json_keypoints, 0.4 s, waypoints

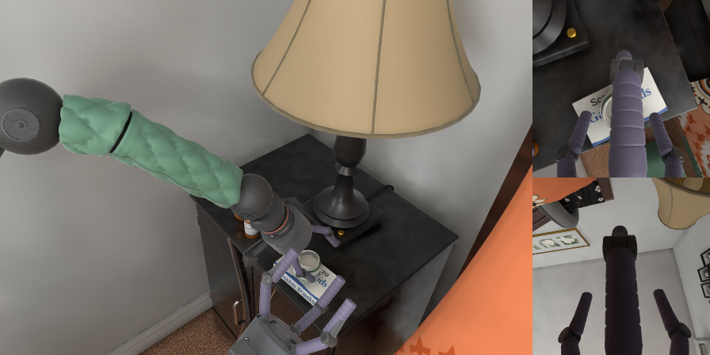R 545 -201 337, 77 0 64, 26 92 -30, 92. L 707 -26 78, 50 -20 -84, 5 -96 26, 86. Camera 289 -410 792, 46 59 -66, 79 -61 -1
{"right": {"points": [453.1, -200.6, 260.0, 530.6, -252.3, 354.1, 559.4, -149.5, 320.2]}, "left": {"points": [647.5, -1.7, 179.6, 709.9, -76.7, 92.0, 704.3, 25.4, 64.6]}}

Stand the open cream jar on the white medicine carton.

{"left": {"points": [582.1, 27.6, 254.0, 644.6, -47.2, 166.3, 639.0, 54.9, 139.1]}}
